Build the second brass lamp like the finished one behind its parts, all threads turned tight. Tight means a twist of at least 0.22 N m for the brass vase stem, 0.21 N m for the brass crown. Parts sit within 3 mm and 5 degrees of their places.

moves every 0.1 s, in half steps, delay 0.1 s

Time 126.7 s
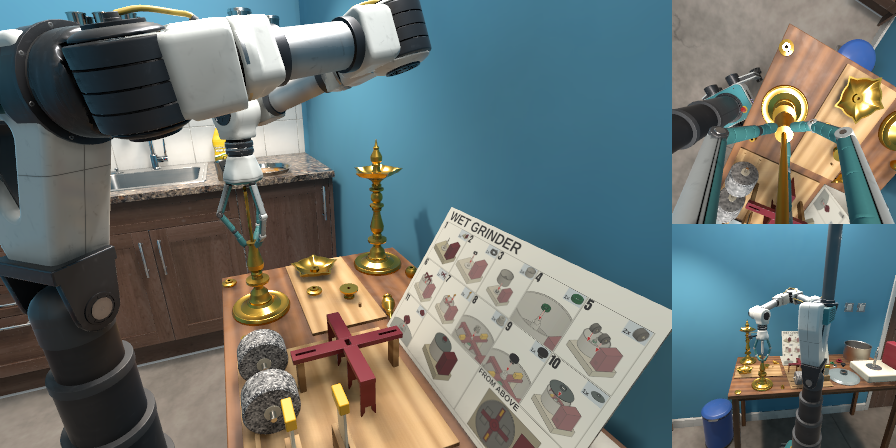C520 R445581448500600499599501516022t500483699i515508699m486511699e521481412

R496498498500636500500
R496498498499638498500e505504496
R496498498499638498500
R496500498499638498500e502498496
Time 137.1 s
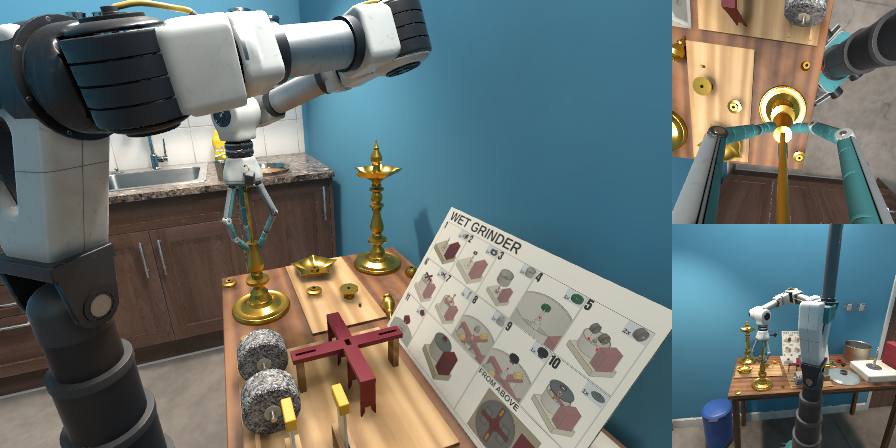C520 R445582448499600499400499501026t500480699i514510699m481509700e522482412

R497498500501364502500t500497500i503501500e503494495
R497498500501364502500
R497498500501364502500i504501500
R498500497500364500500m501501500
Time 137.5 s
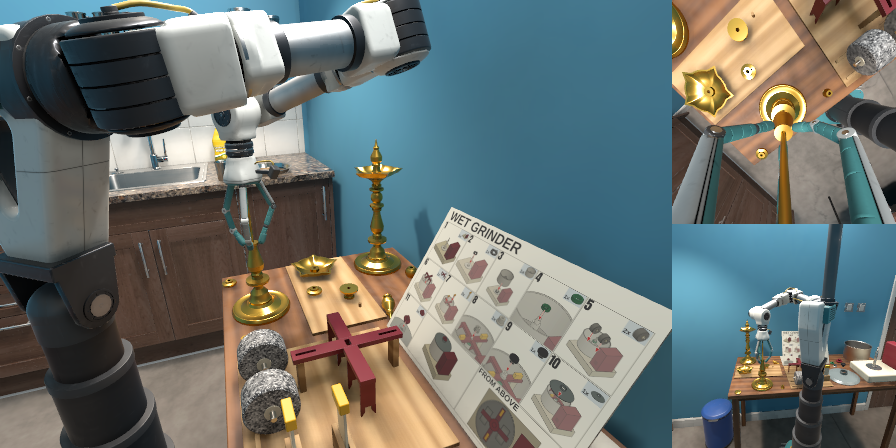C520 R445582448499600499427499431033t500476700i517512699m478511700e521481413

R497498500500364500500
R497498500501364502500i501500500e505500493
R497498500501364502500m500500499
R496498498501364502500
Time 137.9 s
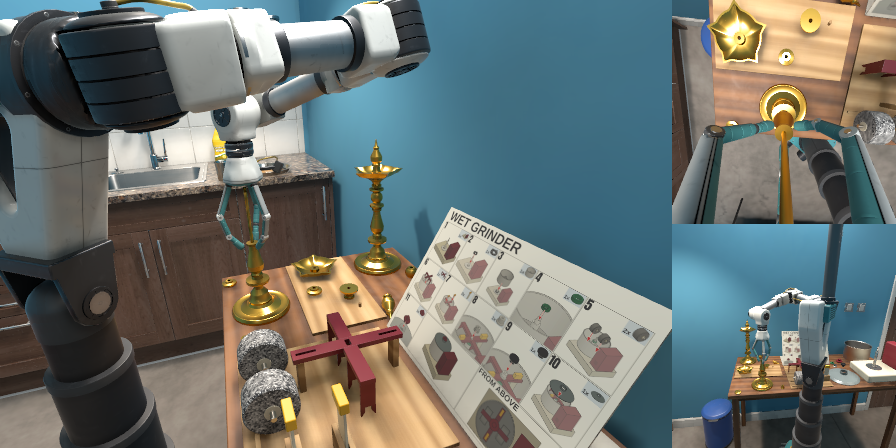C520 R445582448499600499497499400035t500476700i520512699m479512700e521482413

R498498497500364500500
R496498498500364500500e502498496
R497498500500364500500
R497498500501364502500
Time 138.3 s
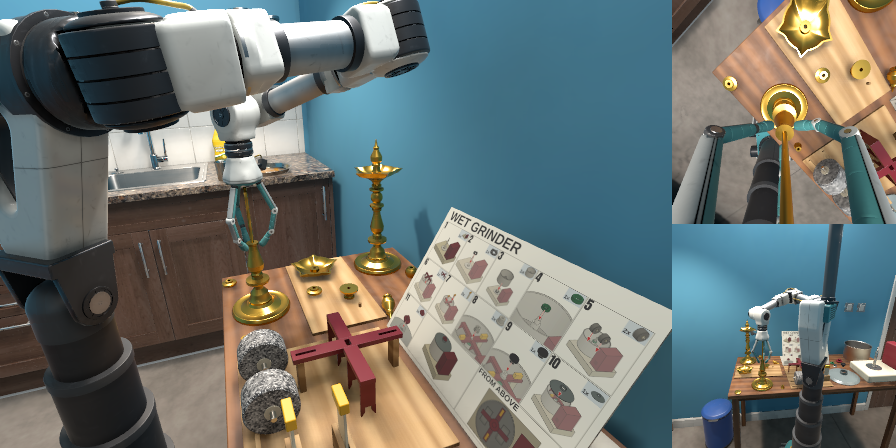C520 R445582448500600499569499428035t500476700i520512699m479512699e521482413

R497496500501364502500e505498493
R499496498501364502500
R498498497500364500500
R496500498500364500500
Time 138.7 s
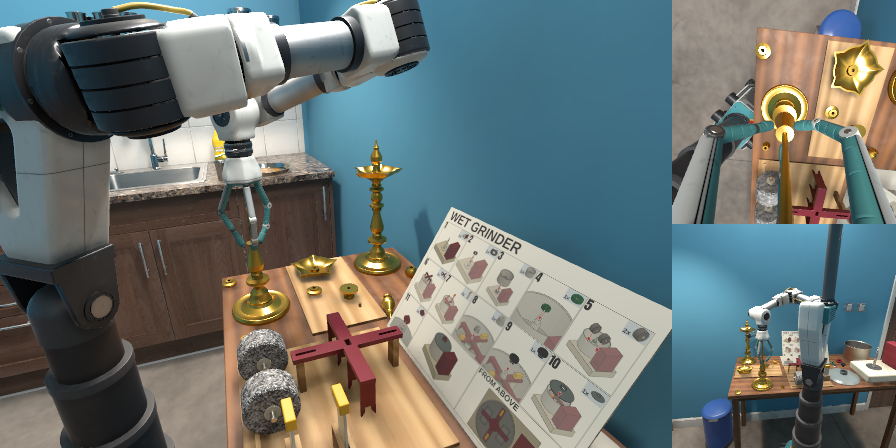C520 R445582448500600499600500498035t500476700i520512699m479512699e521481413

R497498500500364500500e502500496
R497498500498364501500
R499498498500364500500
R497498500500364500500e503500495
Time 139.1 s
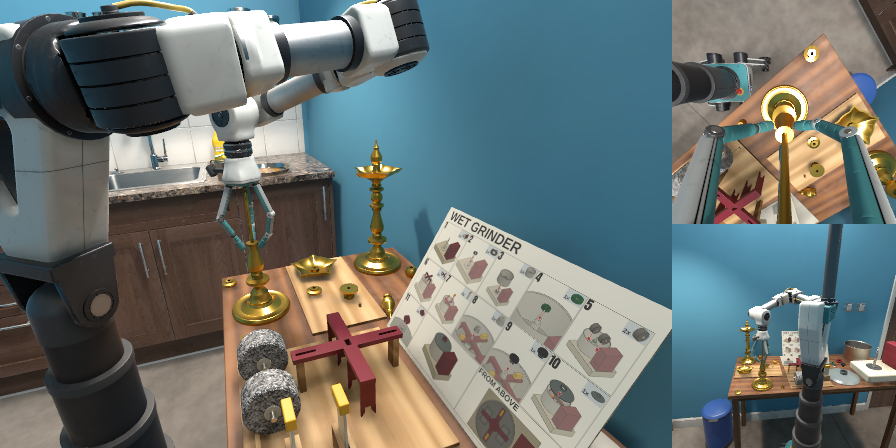C520 R445582448501600499572500569035t500476700i520512699m479512699e521481413

R499498498501364502500
R496498498500364500500
R498498497498364501500e507500492
R497498500500366500500t500503500i498498500m502499500
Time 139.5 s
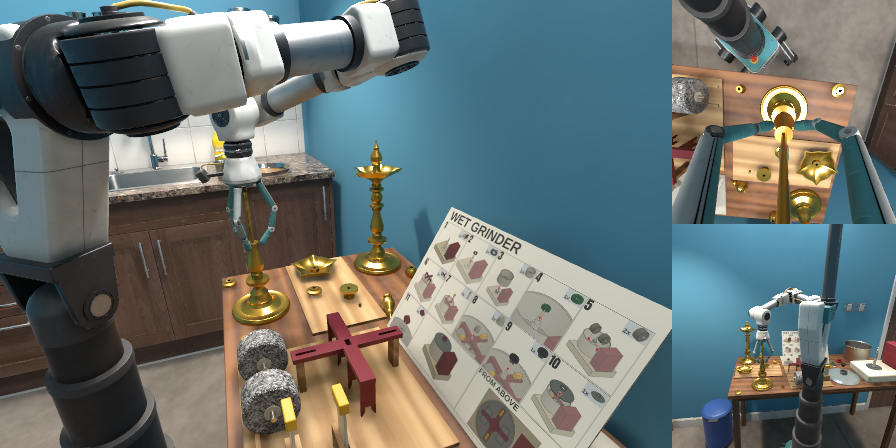C520 R445582448500600500502500600035t500476700i520512699m479512699e521481413

R497498500500384500500t500505500i496497500m504498500
R497500500500408500500t500505500
R498498497500444500500t500505500i496498500m504498500
R497498500500472500500t500501500i496498500m504498500
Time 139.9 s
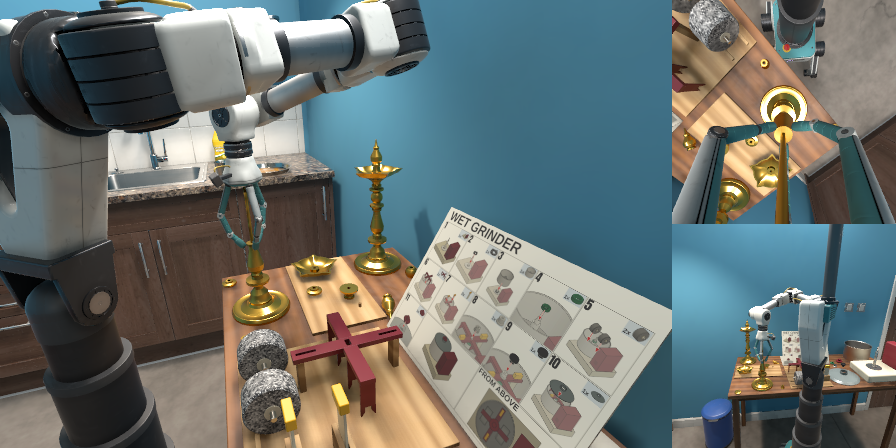C520 R445582448500600500437500578027t500480700i517509699m482510699e521481413

Ri496498500m499500500
Rt500505499i497498499m504498499
Rt500510497i492495497m510495497
Rt500511496i490494496m512494496
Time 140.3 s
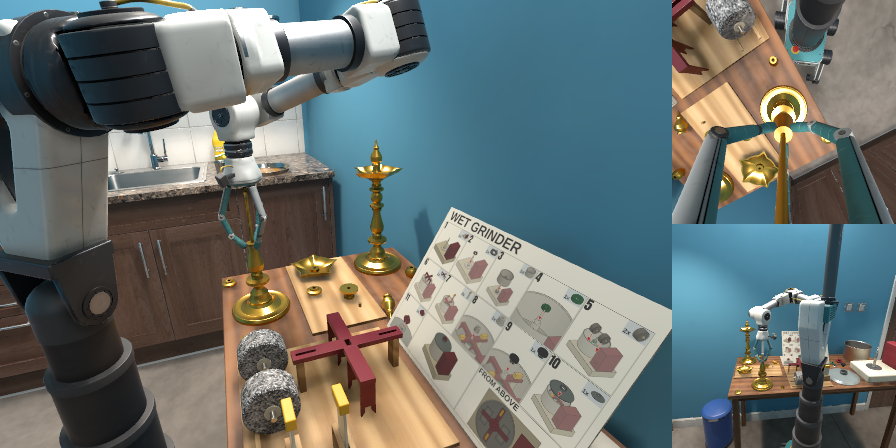C520 R445582448500600500428500570024t500481700i515509700m483510699e521482413

R497498500500514500500
R496498498500540500500i490494496
R494496499500574500500
R494496499500604500500m509492496e503502495
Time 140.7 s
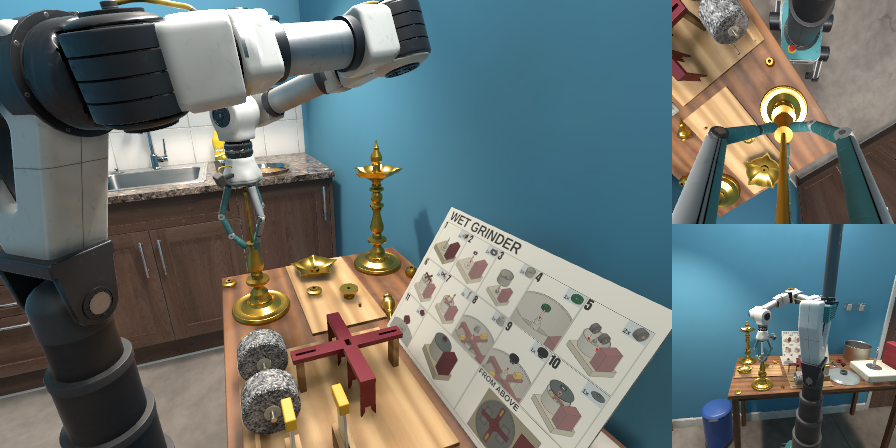C520 R445582448500600500437500578023t500482699i515508699m484511699e521482413

R496496501500624500500
R496496501500634500500
R496496501500636500500e505502493
R496496501500636500500t500509498i490497497m509491497
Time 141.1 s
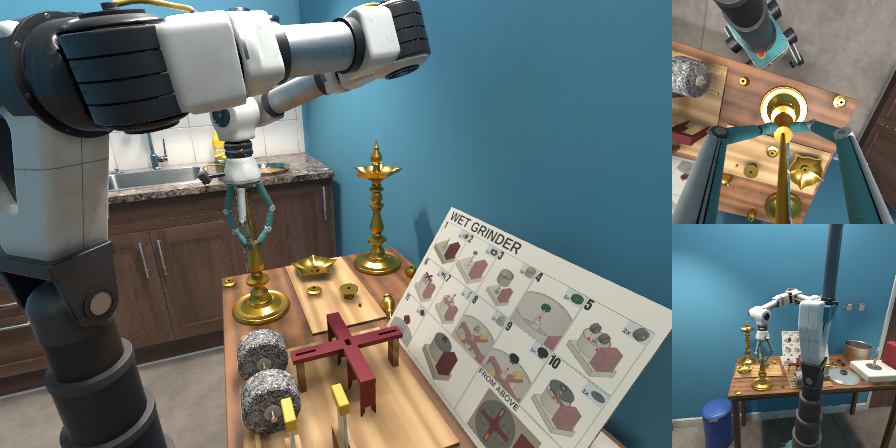C520 R445582448500600500502500600023t500482699i514507699m484510699e521483413

R496496501500636500500
R497498502500638500500e505504493
R498498501500638500500i491495497m511490496
R498496501500638500500
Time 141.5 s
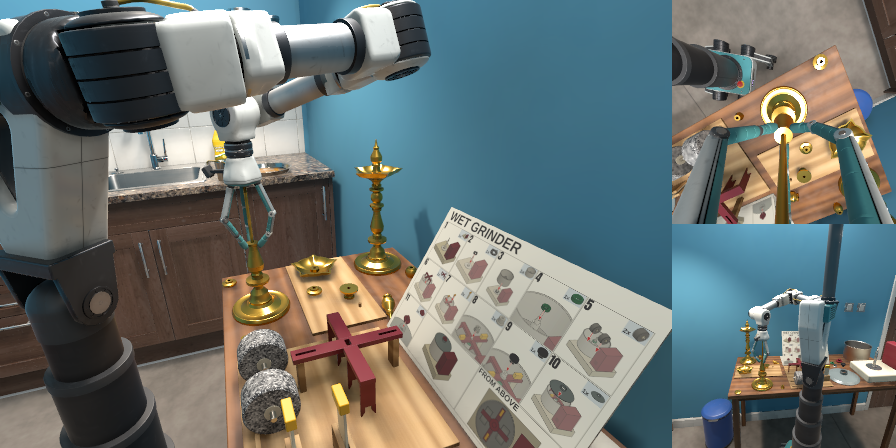C520 R445582448499600500573500569023t500483699i514508699m483510700e522483413

R498496501500636500500e502500493
R497496500500636500500t500509497i490495496m512489495
R497496500499638498500t500510497i488494496m513488495
R497496500499638498500t500511497i487493495m515487494
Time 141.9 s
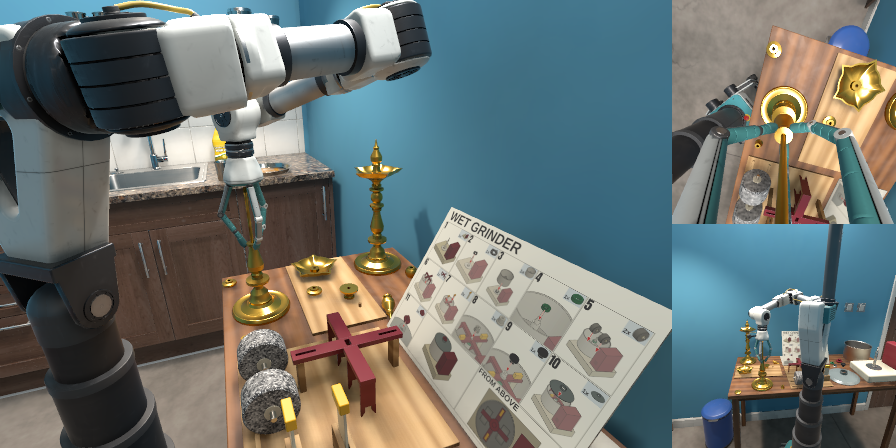C520 R445582449499600500600501497023t500483699i514509699m483510700e522483413

R499496498500638500500t500512496i486492494m516486493
R499496498502636499500e507502492
R499496498502636499500m515487493
R496496498500636500500e502498493
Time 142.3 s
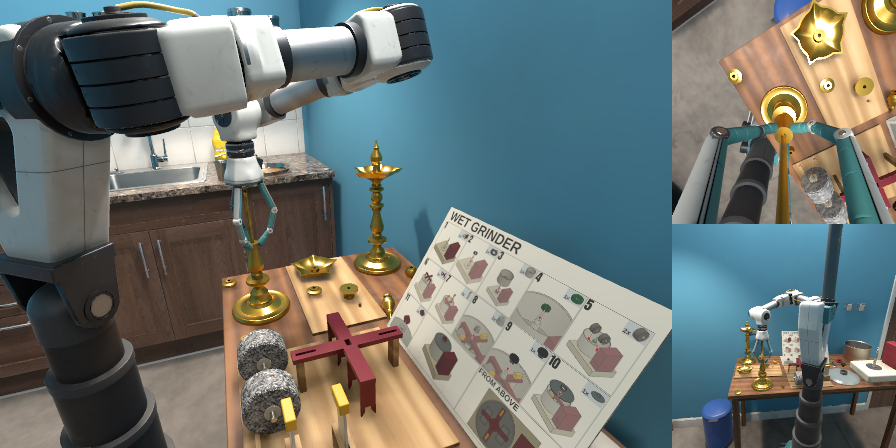C520 R446582449500600500568500427022t500483699i514508699m483511699e522484412

R496498498500638500500t500510497i487494495m513487494
R499496498500638500500t500511497i483494494m513484494
R499494498500638500500i482497494m511482494
R498496497499638498500i480500494e506502495
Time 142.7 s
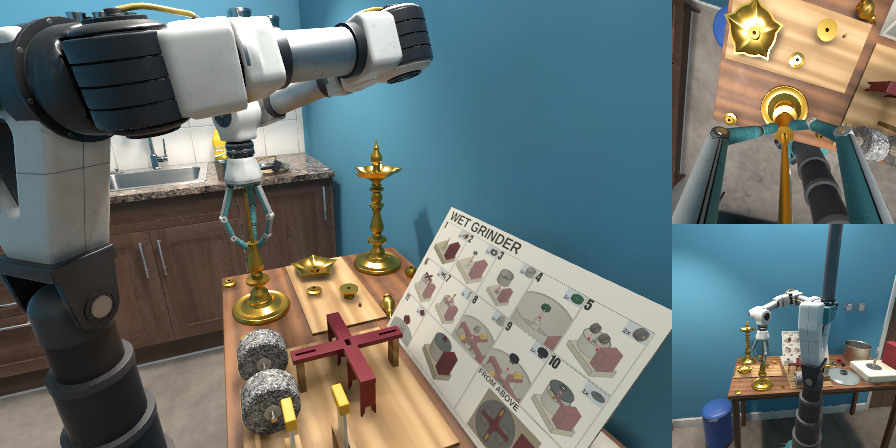C520 R446582448500600500496500400022t500484699i517504699m485512699e522484412

R496496495499638498500i480502494m510482494
R495496497500638500500i481503495m509479494
R493498498500622500500i482505496
R497498500500468500500
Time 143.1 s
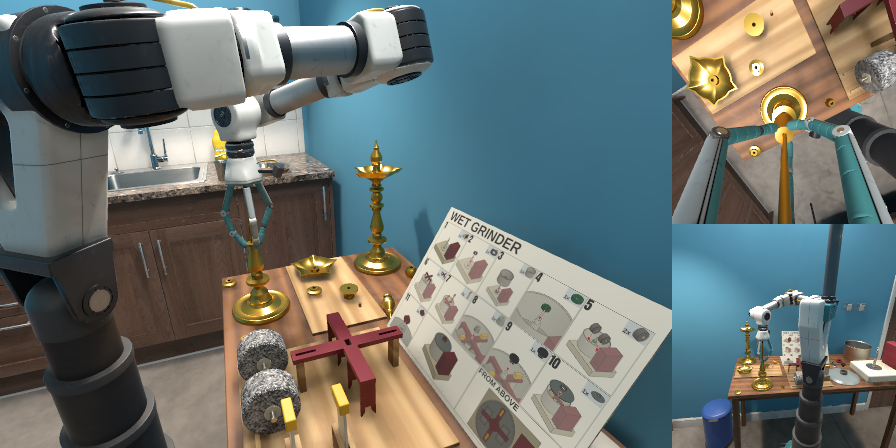C520 R446582448500600500426500433022t500484699i516502698m488515699e522485412

hold
hold
hold
hold
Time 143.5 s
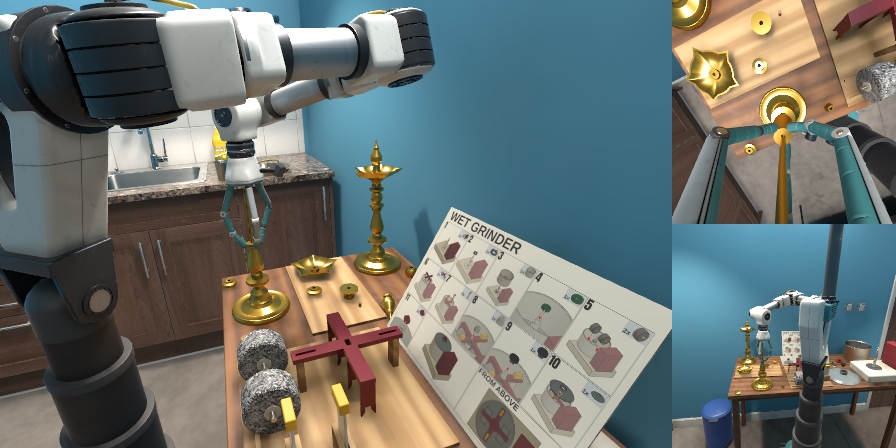C520 R447582447500600499442500418021t500484699i512504698m483513699e523486411

R488498504t500507498i492501498m508489497e503510498
R484496505t500502500i498501500m502496499
R484498505503500500500t500509497i487495496m511490496
Rt500517494i476491491m518485493
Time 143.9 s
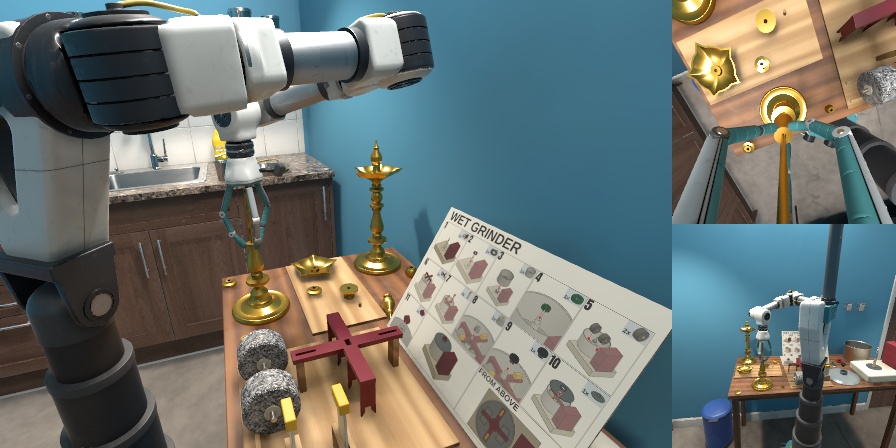C520 R446582448500600500444500417023t500483700i516504699m484513699e522487412

Rt500520492i470490487m520484491
Ri469491488m518484492
Rt500519493i471492489
hold
hold
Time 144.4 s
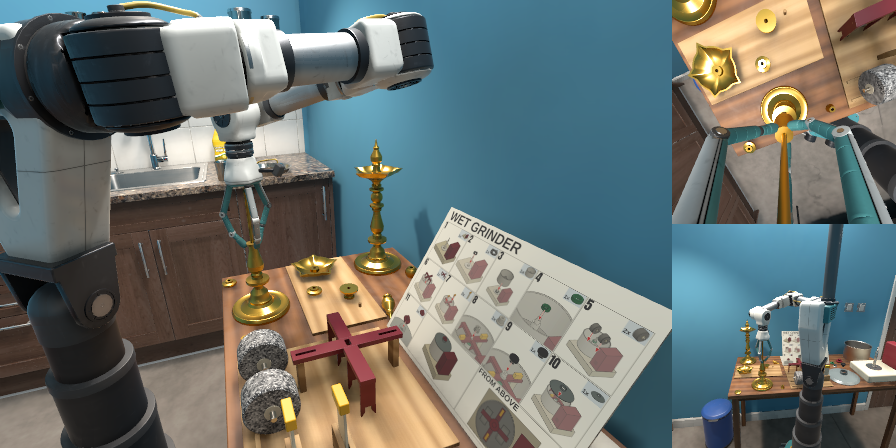C520 R446582448500600500443501418021t500484699i515504699m486513699e522487412

R488496501500508500500
R488496501500518500500
R490496500501524502500i470493489m518483492
R490496500501528502500
R490496500501528502500t501518494i469495489m516481492
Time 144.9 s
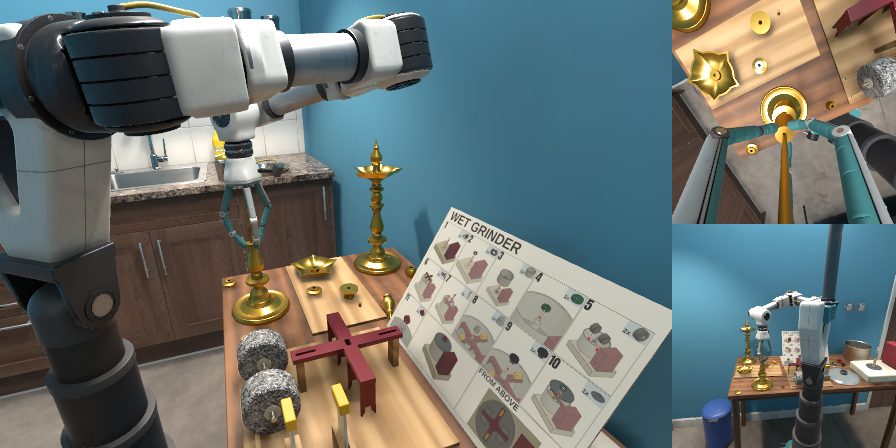C520 R446582448501600500436500423021t500484699i516503699m487514699e522487413

R490496500501530502500
R490496500501530502500
R490496500501530502500
R491496502500530500500t501518494i468496489m516480492
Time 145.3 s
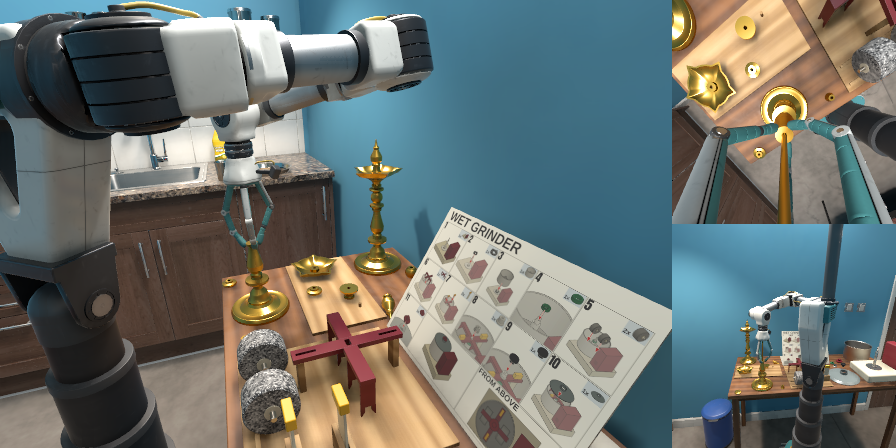C520 R446582448500600500424500435021t500484699i516503699m486513699e522488412

R491496502500528500500t501519493
R491496502500528500500t501519493i468497488
R491496502501528502500t501519493e504496492
R493496501501524502500t501518494m515480492
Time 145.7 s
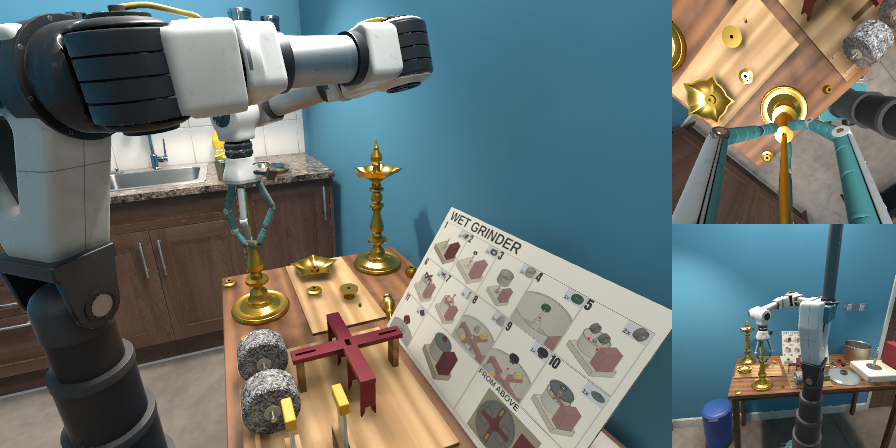C520 R445582448500600500414500448021t500484699i515503699m486513699e522488412

R493496501503518500500t501518494i467498488m515479492
R493496501502512499500t501518494
R491496502500510500500t502519493
R492496503500510500500t502519494
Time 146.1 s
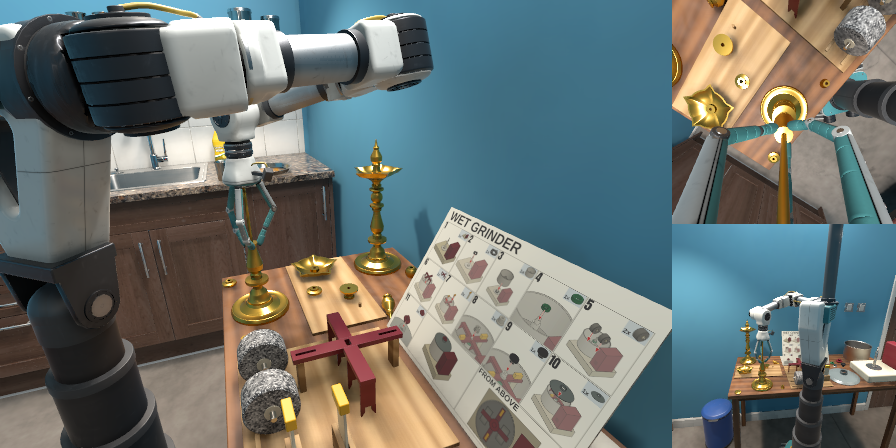C520 R445582448500600501409500459021t500484699i515503699m486513699e522487412

R492496503501510502500t502519494i467498488
R492496503501510502500t502518494i467499488
R491496502501510502500t502518494m515479492
R492496503500510500500t502519494i466499488
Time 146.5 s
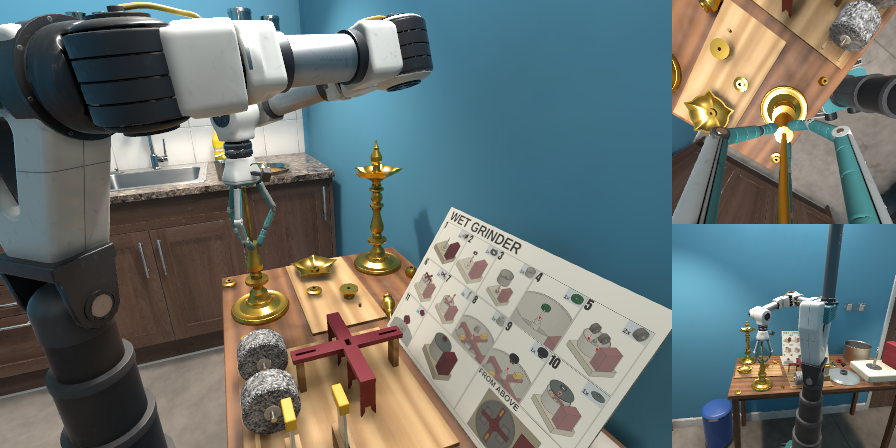C520 R445582448500600500407500464021t500484699i515503699m486513699e522487412

R492496503502510499500t502519494m515478492
R492496503502510499500t502519493
R494496502503510500500t502518493i466500487
R493496501501510502500t502518493m517481491
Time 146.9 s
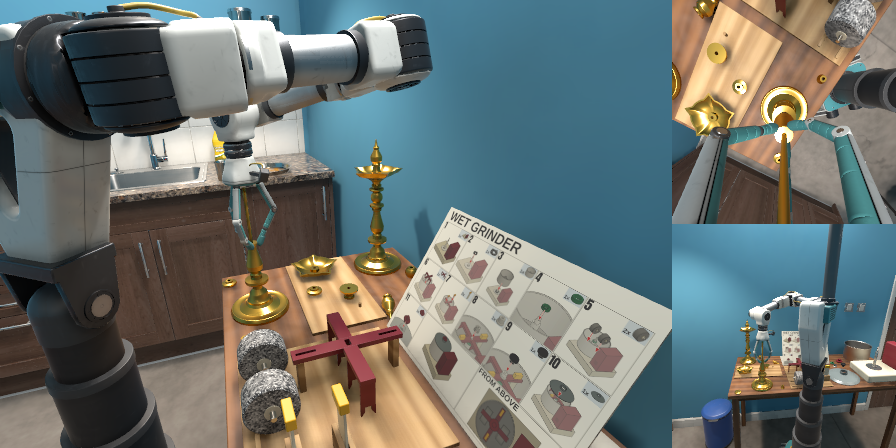C520 R445582448501600500405501470021t500484699i515503699m484511699e522487413

R494496502501510502500t502518494
R492496503500510500500t502518494
R492496503500510500500t502518494
R491496502500510500500t502518494
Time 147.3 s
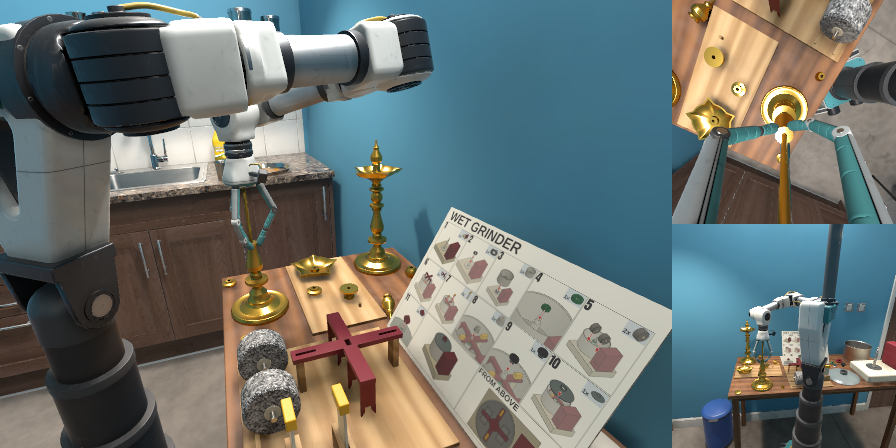C520 R445582448500600500403500475021t500485699i515503699m484511699e522488412

R493496501500510500500t502518494
R494496502502512499500t502518494
R494496502502512499500t502518494
R494496502503510500500t502517494m518481492
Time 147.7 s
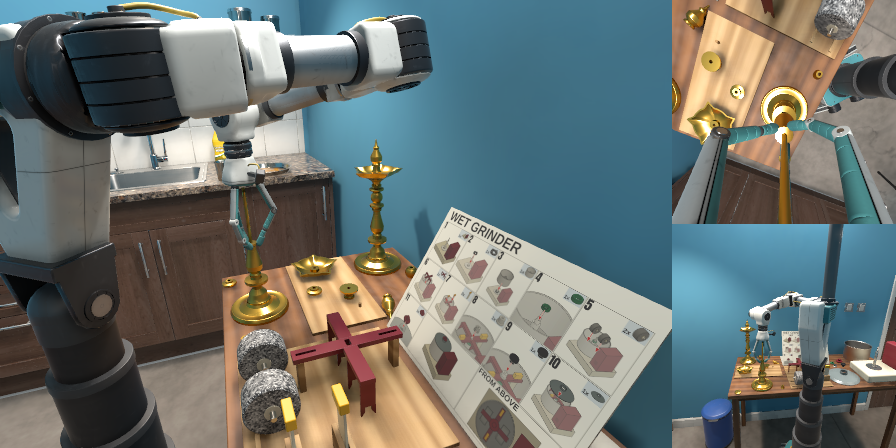C520 R445582448500600500402500481021t500485699i515503699m484511699e522488413

R494496502501510502500t502517494
R494496502501510502500t502517494
R494496502500510500500t502517494
R494496502500510500500t502517494
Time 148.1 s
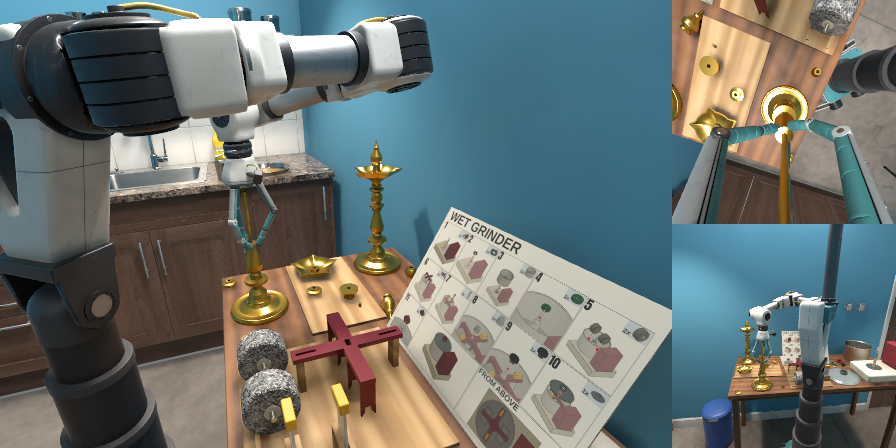C520 R445582448500600501401500487021t500485699i515503699m485512699e522488412

R497498500500498500500t502517494
Rt502517494m517480491
Rt502517494
Rt502517494m518480491
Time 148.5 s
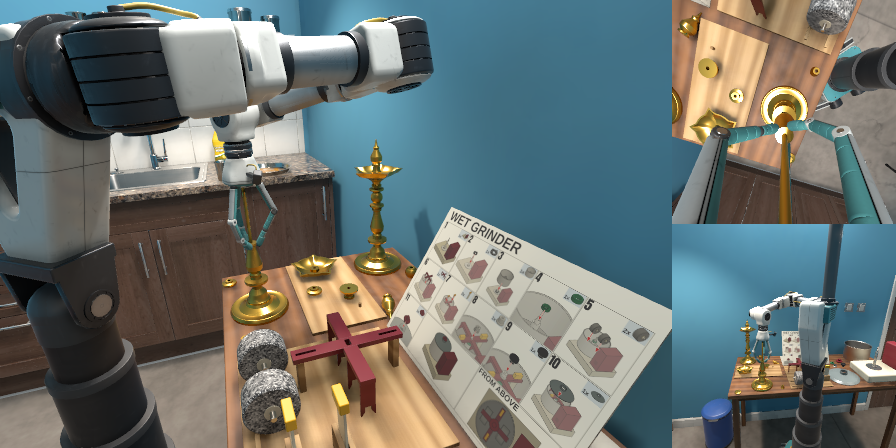C520 R445582448500600500401500487021t500485698i515503699m484512699e523488412

Rt502517494i466500488
R496498501500498500500t501511497i480495493m512487495
R496498501500486500500t500503499i495500499m503497499
R497496502500480500500t500499500i500501500m499500500
R498496501502482499500t500499500i500502500m498501500
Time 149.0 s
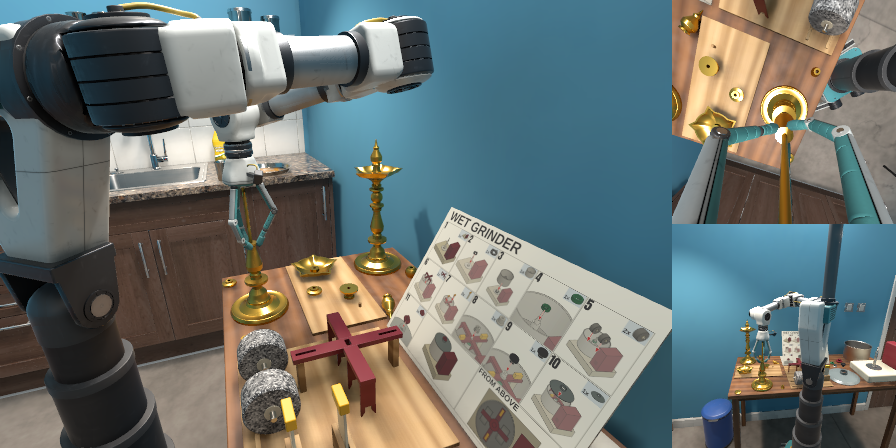C520 R445582448500600500401500485022t500484699i516503699m484512699e523488412

R497498500t500499500i500502500m498501500
Rt500498500i500502500m498501500
R497498500500498500500t500493500i505506500m494502500
Rt500491500i507509500m494502500
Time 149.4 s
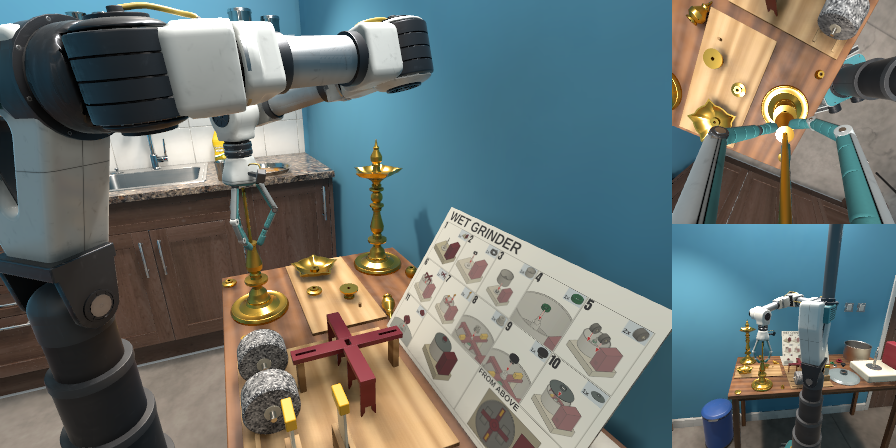C520 R445582448500600501403500477027t500482699i519505699m482514699e523488412

R499498498i506508500m496500500
Ri502504500
hold
hold
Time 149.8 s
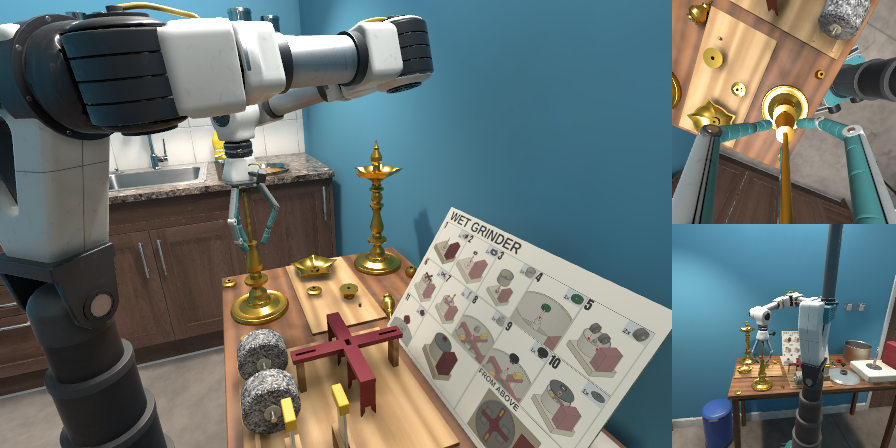C520 R445582448500600501403500477043t500473699i525514699m476514700e523488411

Rt500499500
R499500498
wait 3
R497472500t500495500i503502500m496502500
R497444500t500494500i505503500m494503500
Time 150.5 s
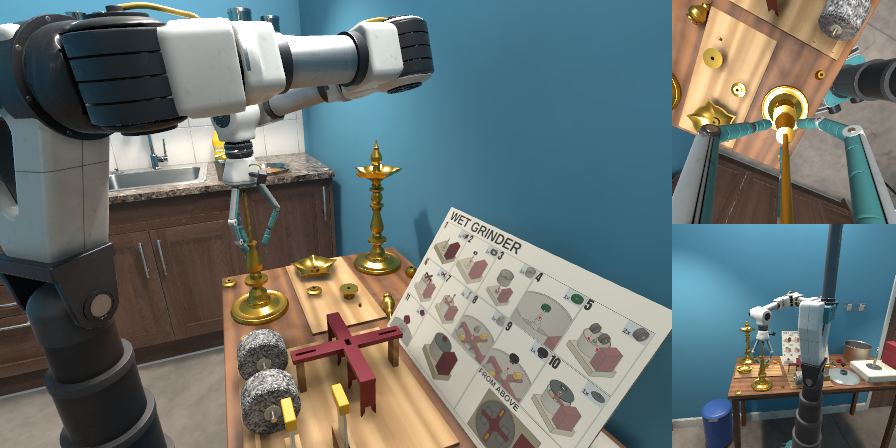C520 R445582448500600501403500477044t500472699i525514699m476515700e523488411

R497408500
R496388498e504442479
R497372500
R497372500
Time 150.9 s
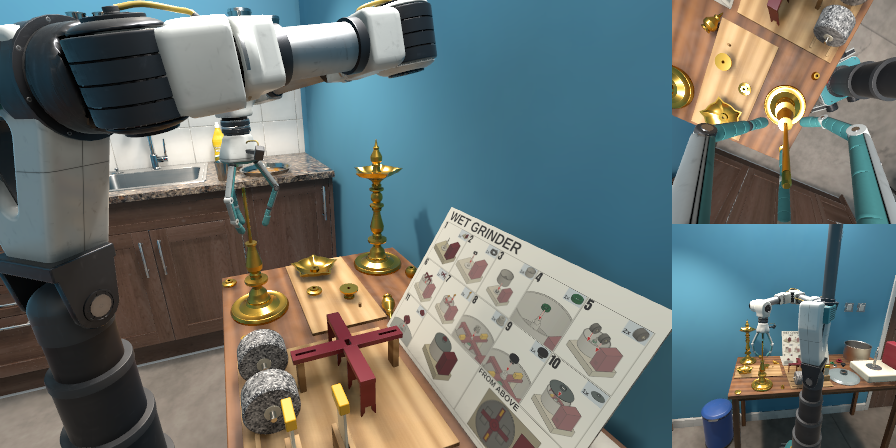C520 R445568448500600501403500477056t500466699i530517699m470517700e524483409

R508390504
R521424507499502498500
R538490513
R548552516497504500500
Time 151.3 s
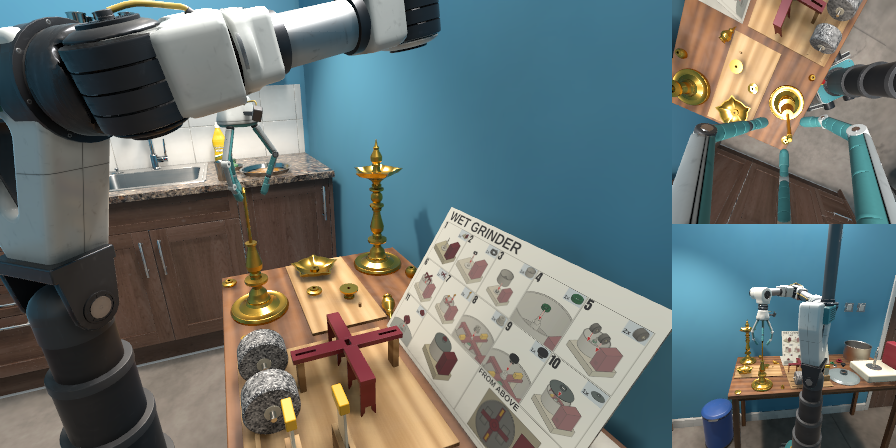C520 R448551449500600501403500477056t500466699i530517699m470517700e524474406

R555598518
R557614521500504500500e523558474
R556616520e520556474
R556616520502504499500e519552475
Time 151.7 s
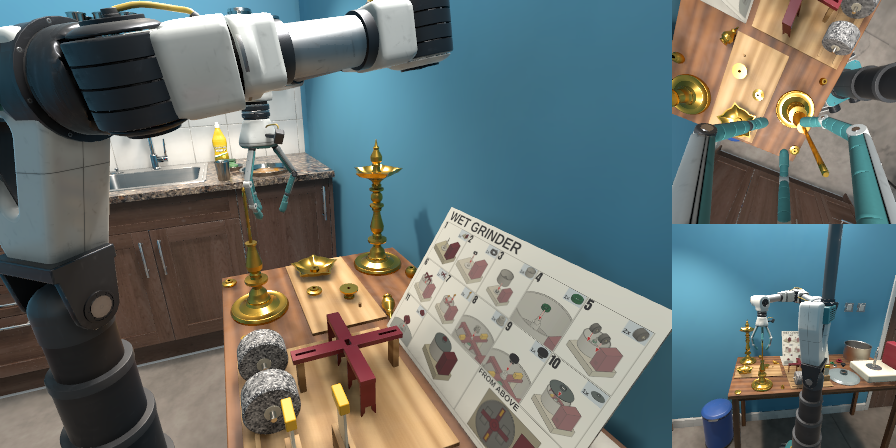C520 R457566453500600500402500479056t500466699i530517699m470517700e528481402

R556618517
R558616518500504500500
R556614520
R556614520502504499500
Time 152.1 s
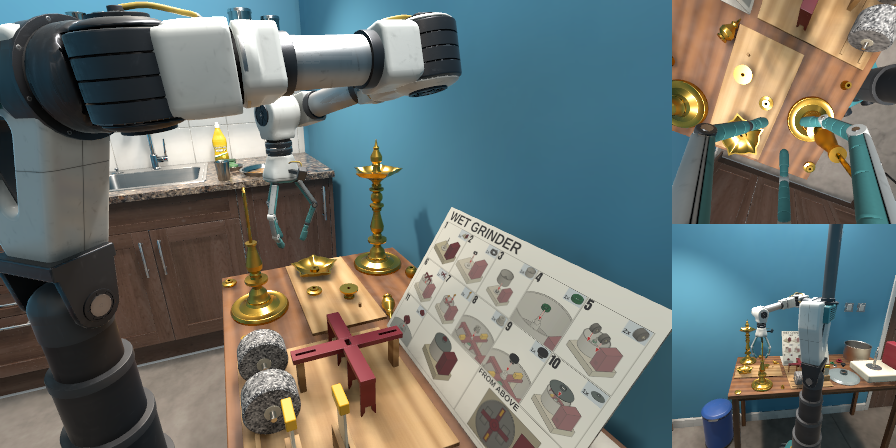C520 R467586456500600499402500481056t500466699i530517699m470517700e530490399

R556612520502504499500e504546489
R552608518e499540498
R538590513502502499500e499536498
R521568507e497530502
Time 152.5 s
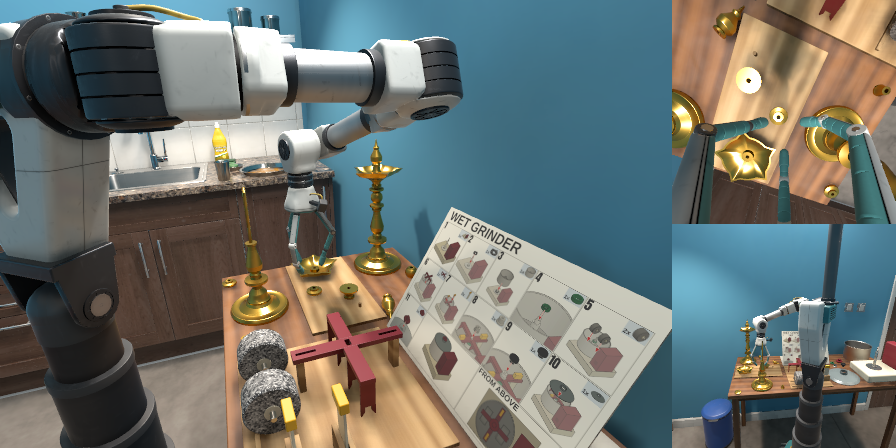C520 R476605459500600499401500483056t500466699i530517699m470517700e531498398

R507538502
hold
R499504498
hold
